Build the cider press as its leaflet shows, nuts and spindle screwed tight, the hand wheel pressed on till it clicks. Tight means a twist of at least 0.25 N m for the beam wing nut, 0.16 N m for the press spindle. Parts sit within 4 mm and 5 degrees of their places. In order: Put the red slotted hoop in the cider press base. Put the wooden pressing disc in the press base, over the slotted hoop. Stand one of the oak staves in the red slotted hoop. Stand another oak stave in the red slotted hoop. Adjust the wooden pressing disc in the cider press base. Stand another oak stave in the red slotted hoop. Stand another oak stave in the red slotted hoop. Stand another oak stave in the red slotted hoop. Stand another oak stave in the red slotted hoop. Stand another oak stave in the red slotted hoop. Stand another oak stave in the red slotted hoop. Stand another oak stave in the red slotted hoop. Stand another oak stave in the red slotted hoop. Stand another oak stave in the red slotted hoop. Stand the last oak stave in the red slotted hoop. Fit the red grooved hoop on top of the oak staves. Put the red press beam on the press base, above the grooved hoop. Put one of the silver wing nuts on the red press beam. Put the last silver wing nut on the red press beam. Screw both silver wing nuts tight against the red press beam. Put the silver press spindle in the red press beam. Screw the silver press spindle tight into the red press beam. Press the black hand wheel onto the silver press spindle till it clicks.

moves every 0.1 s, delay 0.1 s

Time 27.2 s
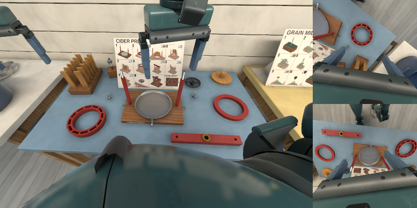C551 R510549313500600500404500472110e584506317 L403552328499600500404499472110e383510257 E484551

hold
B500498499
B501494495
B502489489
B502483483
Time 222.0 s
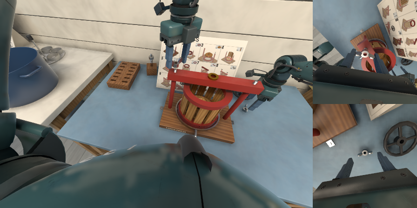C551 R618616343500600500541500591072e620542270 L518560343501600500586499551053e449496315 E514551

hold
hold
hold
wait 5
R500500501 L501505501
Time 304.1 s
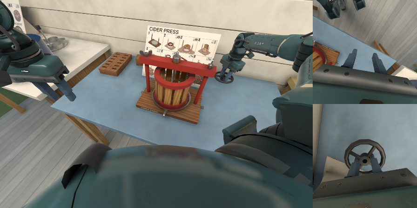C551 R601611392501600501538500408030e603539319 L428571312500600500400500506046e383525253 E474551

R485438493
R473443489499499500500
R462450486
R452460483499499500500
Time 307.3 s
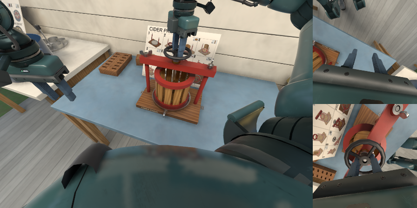C551 R521562362500600501543500410030e587516326 L428571312500600501400500506046e383525253 E474551

R500515500
hold
hold
R500509501
R500504501
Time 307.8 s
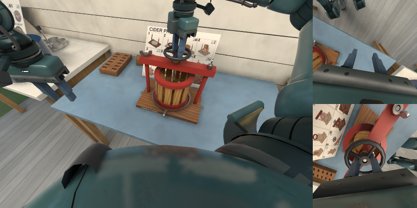C551 R521563362500600501543501410030e587516327 L428571312500600501400500506046e383525253 E474551

R500499500
R500495500
R500494500
hold
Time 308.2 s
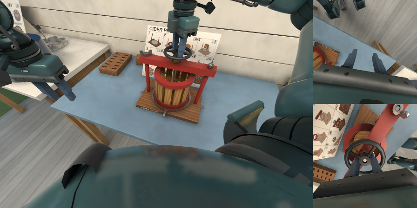C551 R521562361500600500543500410030e587516326 L428570311500600500400500506046e383524252 E474551

hold
R500494500500499500516
hold
R500493500
R500497500
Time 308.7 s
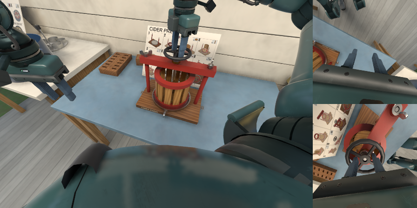C551 R521561362500600501543501410044e587516326 L428570312500600501400500506046e383524253 E474551

R500487500
R500473498
R499461490e496483495
R497457480e497480492
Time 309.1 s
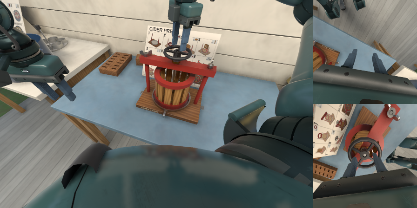C551 R521553361500600501543500410046e586513325 L428571312500600500400500506046e383525253 E474551

R495466465
R494480453
R494490446
R493493444
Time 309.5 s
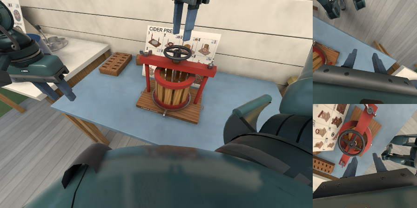C551 R519540344500600501543501410046e587507322 L428571311500600500400500506046e383525253 E474551

R492495445e505486488
R492496447e503481486
R494497457e501485489
R496498471
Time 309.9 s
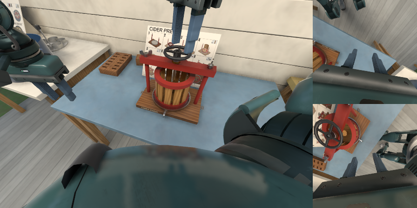C551 R516537321500600501543501410046e589501317 L428571312500600500400500506046e383525253 E474551

R498500486
hold
R500500499
hold
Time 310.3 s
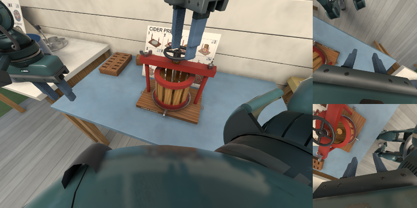C551 R515537316500600501543500410046e589499315 L428571312500600500400500506046e383525253 E474551

hold
hold
hold
hold
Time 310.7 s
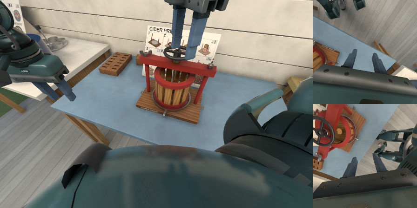C551 R515537316500600500543500410046e589499315 L428571312500600500400500506046e383525253 E474551

hold
hold
hold
hold
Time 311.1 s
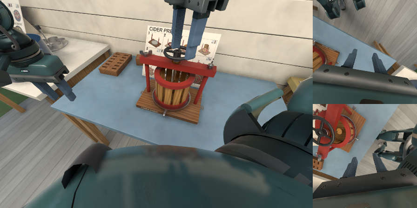C551 R515537316500600500543500410046e589499315 L428571312500600500400500506046e383525253 E474551

done
